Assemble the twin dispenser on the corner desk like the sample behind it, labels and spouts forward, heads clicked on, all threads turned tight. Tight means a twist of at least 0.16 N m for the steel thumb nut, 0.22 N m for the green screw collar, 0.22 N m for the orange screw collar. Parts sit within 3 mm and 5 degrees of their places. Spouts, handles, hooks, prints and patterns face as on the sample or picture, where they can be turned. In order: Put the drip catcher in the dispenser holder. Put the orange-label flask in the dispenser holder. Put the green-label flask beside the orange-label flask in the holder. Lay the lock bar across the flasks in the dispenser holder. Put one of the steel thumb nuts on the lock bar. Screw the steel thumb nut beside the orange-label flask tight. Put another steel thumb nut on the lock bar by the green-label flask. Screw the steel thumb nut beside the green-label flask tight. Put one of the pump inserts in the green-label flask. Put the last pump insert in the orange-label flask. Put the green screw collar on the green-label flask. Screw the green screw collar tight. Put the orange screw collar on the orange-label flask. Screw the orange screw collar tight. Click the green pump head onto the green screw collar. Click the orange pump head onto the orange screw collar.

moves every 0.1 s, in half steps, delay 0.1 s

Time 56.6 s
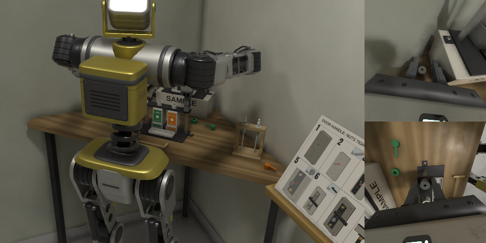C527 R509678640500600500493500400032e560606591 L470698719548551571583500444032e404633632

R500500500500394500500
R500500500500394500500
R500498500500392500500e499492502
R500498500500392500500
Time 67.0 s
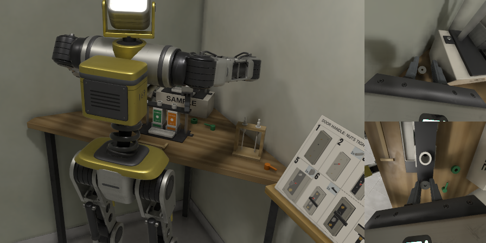C527 R510679640500600500511500599022e560612590 L470698719548551571583500444032e404633632

R500500500500538500500
hold
hold
R500500500500474500510
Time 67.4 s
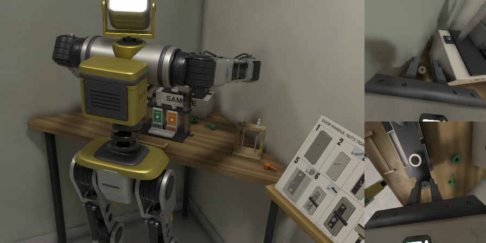C527 R510679640500600500542500591022e560613589 L470698719548551571583500444032e404633632

R500500500500444500500e502490501
R500500500500420500500
R500500500500402500500
R498502499500394500500e497490505
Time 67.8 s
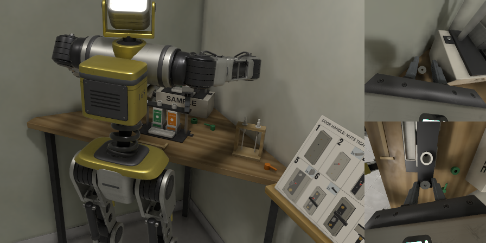C527 R510679640500600500497500600032e560612590 L470698719548551571583500444032e404633632

R500500500500392500500
R500498500500392500500
R500500500500394500500
R500500500500394500500e498492504
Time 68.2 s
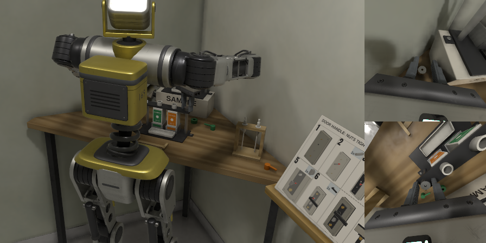C527 R509679640500600500426500567032e560610590 L470698719548551571583500444032e404633632

R500500500498392499500
R500500500498392499500
R500500500500392500500e498492504
R500500500500392500500
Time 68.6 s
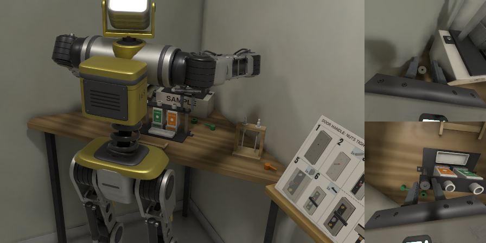C527 R509679640500600500400500503032e560609591 L470698719548551571583500444032e404633632

R500500500500394500500
R500500500500394500500e498490504
R502500501500392500500
R500500500500392500500
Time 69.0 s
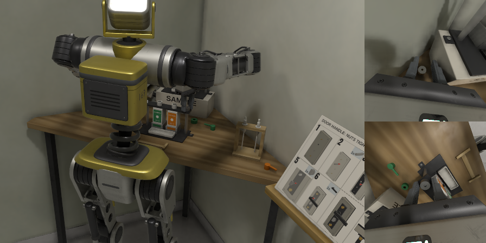C527 R509679640500600500429500430032e560607591 L470698719548551571583500444032e404634632

R500500500500392500500
R500500500500392500500e499492502
R500500500500394500500
R500500500500394500500
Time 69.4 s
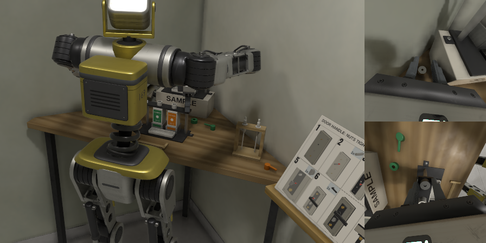C527 R509679640500600500502500400032e559606591 L470698719548551571583500444032e404633632

R500500500500392500500e499494502
R500500500500392500500
R500500500500392500500
R500500500500392500500e499494502
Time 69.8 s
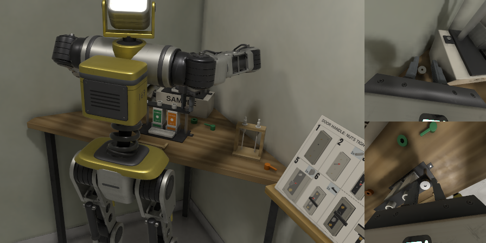C527 R509679640500600500580500440032e559605591 L470698719548551571583500444032e404634632

R500500500500394500500
R500500500500394500500
R500500500500396500500
R500500500500410500500e499494502
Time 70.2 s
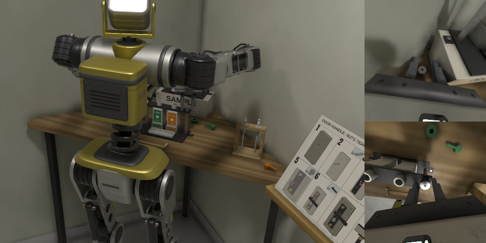C527 R510679640500600500599500516032e559604592 L470698719548551571583500444032e404634632

R500500500500436500468
R500498500500486500500
R500500500500532500500
R500500500500552500500
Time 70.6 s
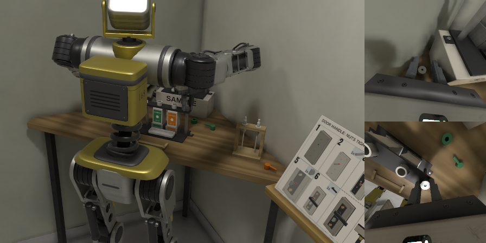C527 R509679640500600500590500544022e559603592 L470698719548551571583500444032e404634632

R500500500500552500500
R500500500500534500500
hold
hold
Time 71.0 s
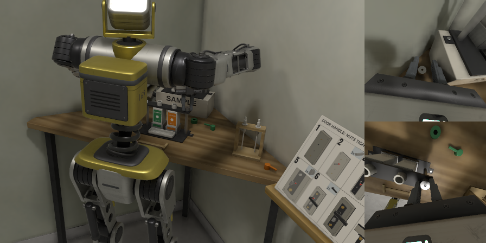C527 R509679640500600500599500516022e559604592 L470698719548551571583500444032e404634632

R500500500500522500500e500496500
R500500500500546500500
R500500500500554500500
R500500500500552500500
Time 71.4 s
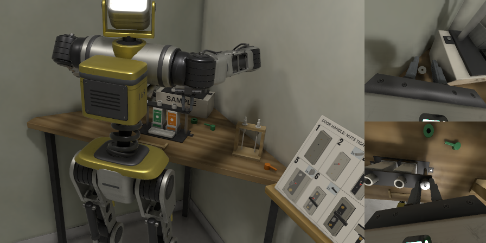C527 R509679640500600500600500493022e559604592 L470698719548551571583500444032e404633632

R500500500500532500500
R500500500500512500500
hold
hold
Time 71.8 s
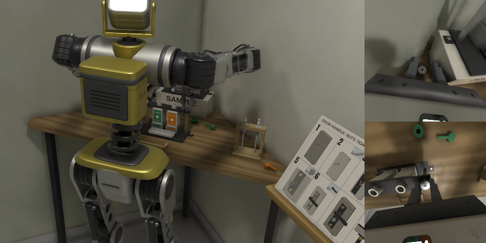C527 R509679640500600500596500474022e559605591 L470698719548551571583500444032e404633632

R500500500500524500500e499494502
R500500500500550500500
R500500500500574500500
R500500500500592500500
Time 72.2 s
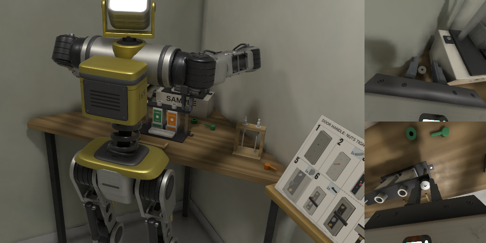C527 R509679640500600500587500450022e559604592 L470698719548551571583500444032e404633632

R500500500500600500500e500500500
R500500500500602500500
R500500500500602500500
R500500500500604500500
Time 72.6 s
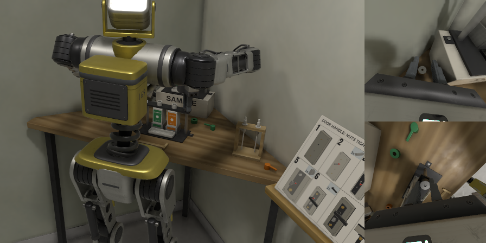C527 R509679640500600500540500408022e559605591 L470698719548551571583500444032e404633631

R502500501500608500500e500502500
R503500499500610500500
R501500498500610500500
R500500500500608500500
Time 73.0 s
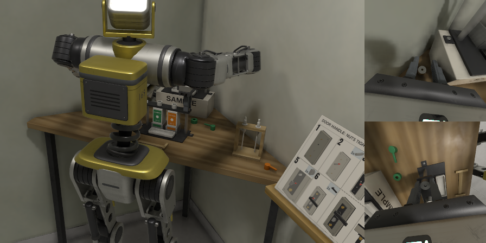C527 R510679640500600500457500410023e559606591 L470698719548551571583500444032e404633632

R500500500500608500500e500502500
R501500498500604500500
R500500500500588500500
R500500500500570500500
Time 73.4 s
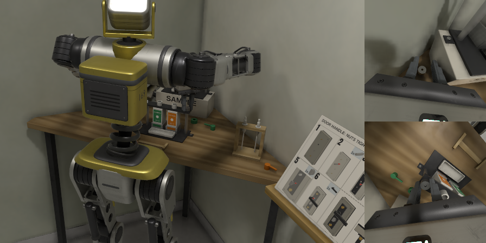C527 R510679640500600500411500454023e560607591 L470698719548551571583500444032e404634632

R500500500500542500500
R500500500500518500500
hold
hold
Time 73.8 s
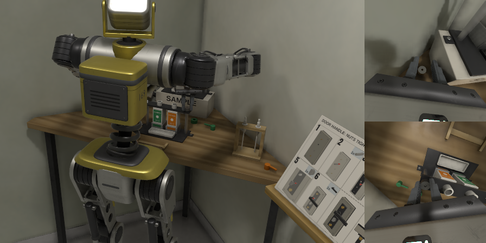C527 R509679640500600500401500484022e560608591 L470698719548551571583500444032e404633632

R500498500500504500514 L500518500
L499536502
L500540500
L500534500500500500468
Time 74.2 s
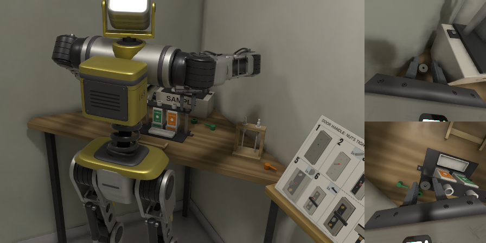C527 R510679640500600500401500485036e560608591 L470702720548551571583500444032e407636630

L501522498
L501510498
L498506499
hold
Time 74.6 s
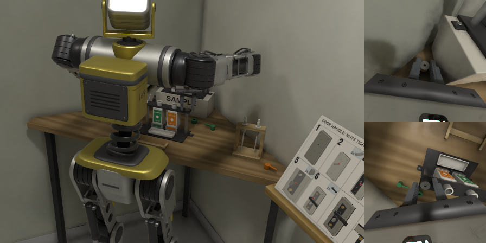C527 R509679640500600500401500486036e560608591 L470706719548551571583500444022e412640628

hold
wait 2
R499500502500482500500 L498486499
R499500502500464500500 L496468495
R500500500500454500500e499492502 L487452482
